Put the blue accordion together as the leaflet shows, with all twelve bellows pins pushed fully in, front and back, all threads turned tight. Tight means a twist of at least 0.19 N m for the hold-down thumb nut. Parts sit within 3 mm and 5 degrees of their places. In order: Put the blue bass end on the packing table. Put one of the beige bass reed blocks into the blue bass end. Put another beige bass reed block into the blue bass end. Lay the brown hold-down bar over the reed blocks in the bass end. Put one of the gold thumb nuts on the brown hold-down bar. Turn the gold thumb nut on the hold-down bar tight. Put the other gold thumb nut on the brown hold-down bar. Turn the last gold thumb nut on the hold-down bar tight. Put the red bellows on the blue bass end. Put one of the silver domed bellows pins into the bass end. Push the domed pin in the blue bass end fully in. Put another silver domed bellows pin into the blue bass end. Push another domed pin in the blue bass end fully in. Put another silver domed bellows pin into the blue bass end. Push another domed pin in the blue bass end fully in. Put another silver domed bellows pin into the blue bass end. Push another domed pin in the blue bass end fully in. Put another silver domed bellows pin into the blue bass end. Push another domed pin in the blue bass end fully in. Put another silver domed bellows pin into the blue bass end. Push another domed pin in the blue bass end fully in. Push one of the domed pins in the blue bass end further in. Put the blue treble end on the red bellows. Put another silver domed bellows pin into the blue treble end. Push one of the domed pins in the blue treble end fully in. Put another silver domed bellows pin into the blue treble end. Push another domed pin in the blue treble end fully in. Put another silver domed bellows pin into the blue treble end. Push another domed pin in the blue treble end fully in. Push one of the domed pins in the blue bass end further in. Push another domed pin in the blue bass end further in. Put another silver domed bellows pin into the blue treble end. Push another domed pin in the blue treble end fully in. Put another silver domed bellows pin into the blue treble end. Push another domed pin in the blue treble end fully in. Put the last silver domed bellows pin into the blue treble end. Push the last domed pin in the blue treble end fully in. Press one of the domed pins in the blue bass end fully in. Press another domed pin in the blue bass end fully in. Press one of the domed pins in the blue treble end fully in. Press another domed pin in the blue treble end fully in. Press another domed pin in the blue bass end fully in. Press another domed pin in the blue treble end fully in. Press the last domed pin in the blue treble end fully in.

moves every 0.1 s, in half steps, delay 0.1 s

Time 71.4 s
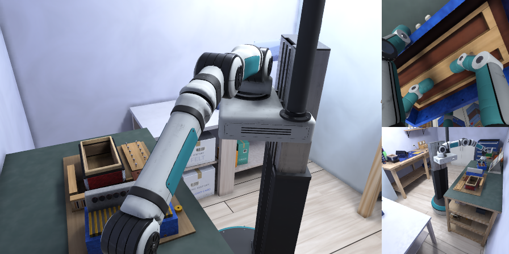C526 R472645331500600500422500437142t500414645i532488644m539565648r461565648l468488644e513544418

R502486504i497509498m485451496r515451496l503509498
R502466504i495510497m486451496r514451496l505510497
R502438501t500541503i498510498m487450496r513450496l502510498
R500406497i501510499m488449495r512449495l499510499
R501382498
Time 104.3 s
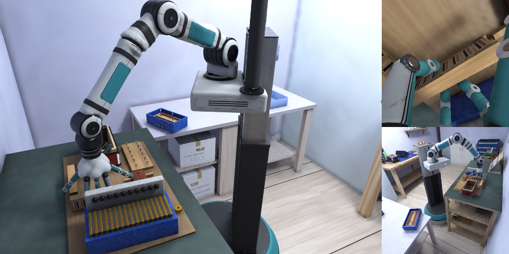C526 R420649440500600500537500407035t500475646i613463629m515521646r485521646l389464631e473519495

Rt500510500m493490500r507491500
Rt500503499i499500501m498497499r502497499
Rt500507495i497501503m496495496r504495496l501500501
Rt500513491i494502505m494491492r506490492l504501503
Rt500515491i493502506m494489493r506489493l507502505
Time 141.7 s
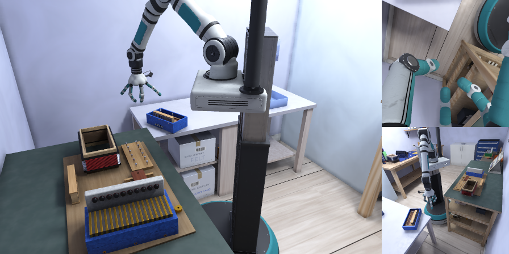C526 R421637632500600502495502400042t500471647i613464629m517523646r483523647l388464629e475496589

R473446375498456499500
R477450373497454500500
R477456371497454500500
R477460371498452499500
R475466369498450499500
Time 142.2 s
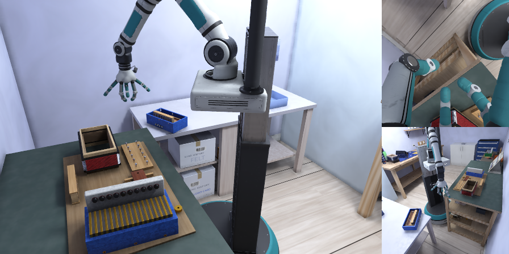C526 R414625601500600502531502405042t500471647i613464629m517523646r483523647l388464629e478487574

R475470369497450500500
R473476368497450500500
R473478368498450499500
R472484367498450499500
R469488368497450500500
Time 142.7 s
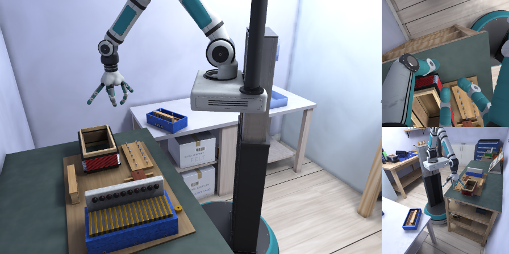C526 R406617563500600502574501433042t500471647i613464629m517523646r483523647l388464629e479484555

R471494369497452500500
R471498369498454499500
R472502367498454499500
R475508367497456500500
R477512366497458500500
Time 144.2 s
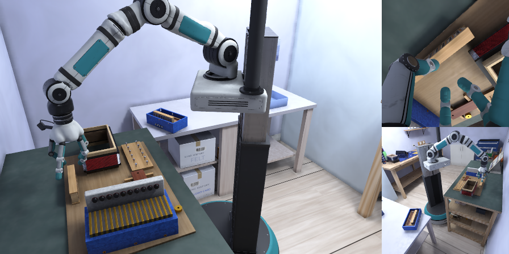C526 R394635458500600501593500536042t500471647i613464629m517523646r483523647l388464629e464518507

R505538486497496500500
R503518500
hold
hold
R502498501500500500500
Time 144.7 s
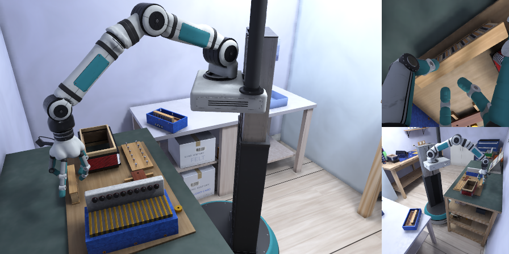C526 R395642454500600500592500540042t500471647i613464629m517523646r483523647l388464629e463521505

hold
hold
hold
hold
R504496505
hold
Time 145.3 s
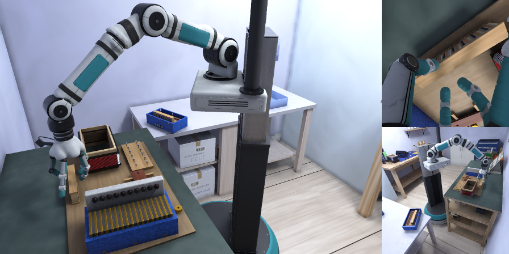C526 R395642454500600500592500540042t500471647i613464629m517523646r483523647l388464629e463521505

R504496505
R502498504
hold
hold
B503497500
B510491502
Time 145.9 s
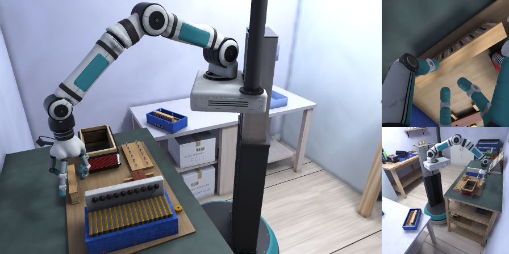C526 R395642455500600500592500540042t500471647i613464629m517523646r483523647l388464629e463521506

B516485503
B515486503
hold
hold
hold
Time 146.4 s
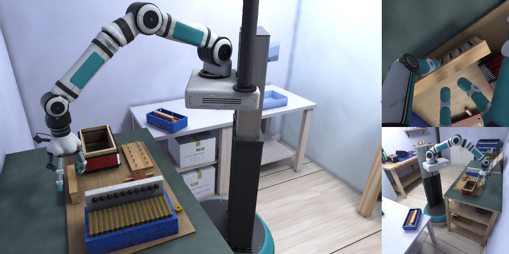C526 R390642461501600500592500540042t500471647i613464629m517523646r483523647l388464629e458521510

hold
hold
hold
hold
hold
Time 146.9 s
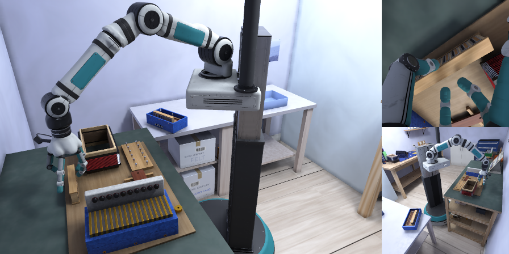C526 R391642460500600500591500540042t500471647i613464629m517523646r483523647l388464629e458521510

R504506501500502500500
R503516502
R503524502
R502528501
R502524501499502502500
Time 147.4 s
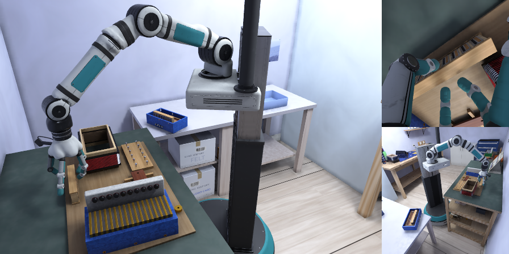C526 R391646460501600500592499540042t500471647i613464629m517523646r483523647l388464629e457524509

R502516501
hold
R503500502
hold
hold
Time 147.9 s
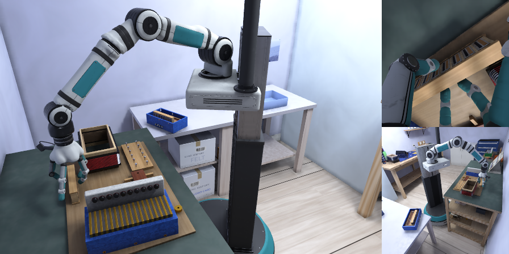C526 R391649459500600500592500539042t500471647i613464629m517523646r483523647l388464629e457525509

R502498501t500502500m499499500r501498500
Rt500505500m497496500r503496500
Rt500508500m495494500r505493500
Rt500510500m494492500r507491500
Rt500511500m493491500r507490500
Rt500503499m498498499r502497499
Rt500507496i498501502m496495497r504494496l503501503
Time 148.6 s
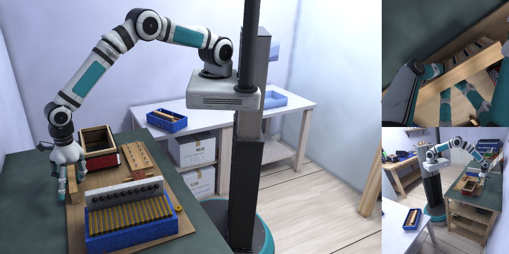C526 R391649459500600500592500539021t500481648i613464629m511515647r489515648l388464629e457525509

Rt500513491i496501504m495491493r506490492l506502505
Rt500516490i494502505m494490493r507488491l506502505
Rt500515491i494502505r506489493l506502505
Rt500515492i494502505m495490495r505489494l506502505
Ri494502505m496490495r504488494l506502505
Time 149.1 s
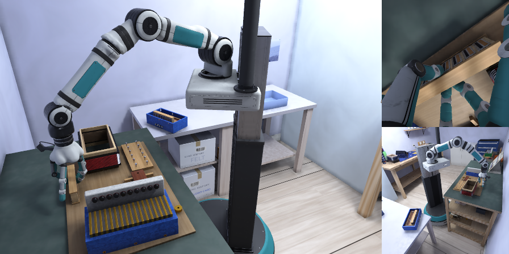C526 R391650459500600500592500539017t500483646i607466634m509514645r492514645l394466635e457526509

Ri494502504m497490495l506502504
R502494501i494502504l506502504
R502486501t500515491i493502504
R502474501i493502504r503488494l505502503
R503456502i493502504m497489495
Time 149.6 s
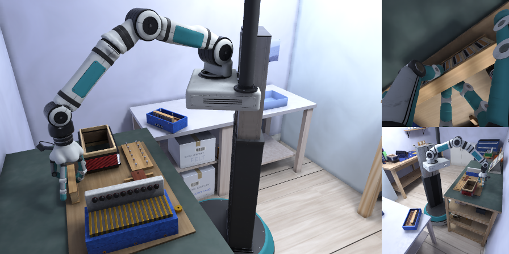C526 R391648459500600500592500539017t500482646i598468640m509514645r492514645l402468641e457524509

R501440506i493502504m498489495l504501502
R488430521500504500500
R473432542501510498500i496501502r502487494l503501501
R455440574501516498500
R440450598501522498500t500516491m498489495l503501501
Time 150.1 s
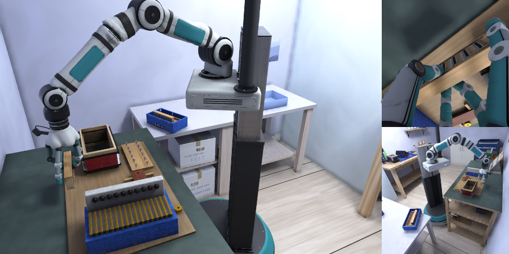C526 R387633465500600500594500534017t500482646i590471645m509514645r491514645l408470644e458515516

R436456614501526498500
R440460619501528498500
R445462623501528498500
R451466627501528498500
R456468631501528498500m500489495r501487494l501500501
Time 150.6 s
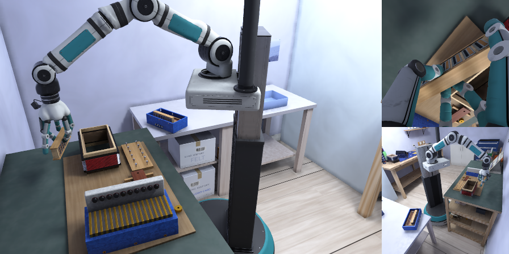C526 R371623496502600500599498510017t500482646i589471645m509514645r491514646l410471644e453511532

R461470631500528497500
R467474633500530497500
R474478636501530498500
R482480637501532498500
R486482637500532500500
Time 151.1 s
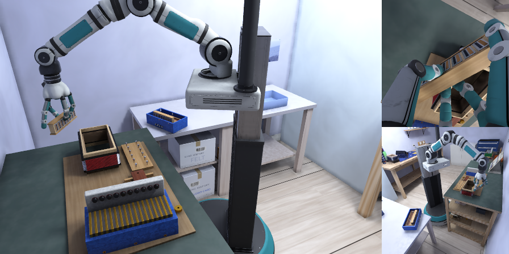C526 R362617532504600499598496483017t500482646i589471645m509514645r491514646l411471645e450509549

R492484639500532500500
R499488639500532497500m501488495r500486494
R506492639500532497500
R511496640498534499500
R516498639500536500500
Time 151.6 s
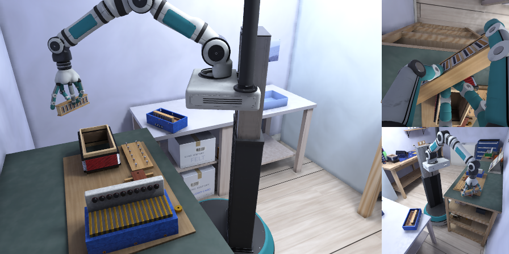C526 R361614565505600497590494457017t500482646i589471645m509513645r491513646l411471645e450508562

R524500639501534498500
R530504637500534497500
R536508636498536499500
R543512633498536499500
R548514630498536499500t500517490m502489496r499487495
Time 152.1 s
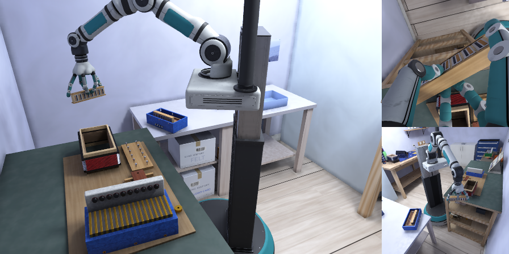C526 R369616605505600493569492428017t500482646i589471645m509513645r491513646l411471645e453509583

R552518628498538499500
R558520625501538498500
R565522622501538498500
R570526616498538499500
R575530612498540499500
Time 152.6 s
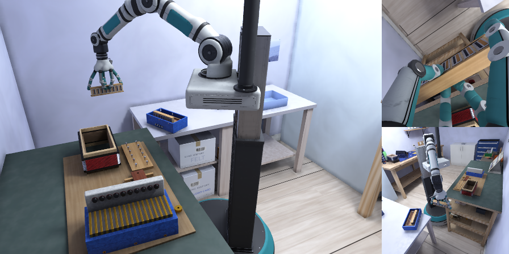C526 R384622638503599490540490409018t500482646i589471645m510513645r491513646l411471645e460511599

R580532608498540499500
R585534605498540499500
R590538598498540499500m502489496r498486494
R593540593498540499500
R597544588500540497500
